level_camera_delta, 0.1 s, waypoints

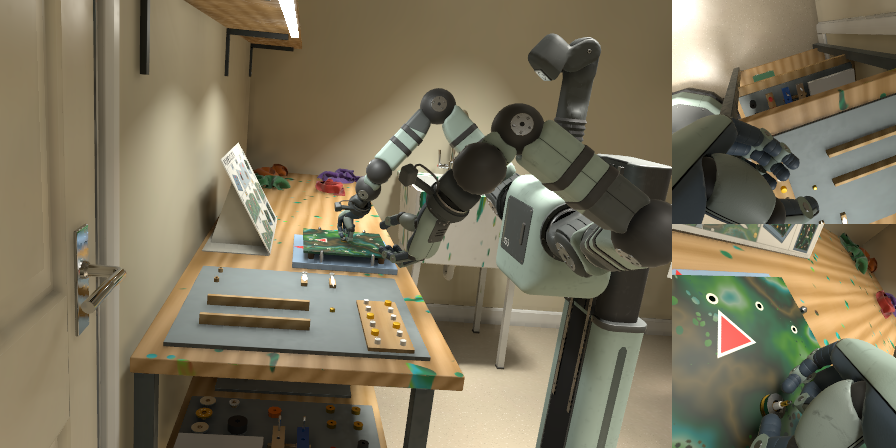R 66 449 1614, 0 100 0, -36 0 93, 13, tips 14 22 91, 14 57 92, 5 36 62, -8 33 54. L 101 232 872, -61 24 76, -15 -97 18, 25, tips 12 -21 105, 18 -58 106, 4 -58 106, -10 -58 102. Base. Camera 500, 2 24 97, 100 -9 0

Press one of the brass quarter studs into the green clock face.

R498500501501405500501t500500500i500501500m500500500r500500501 L500500500500500500501t500500500i500500500m500500500r499500500 B500499500
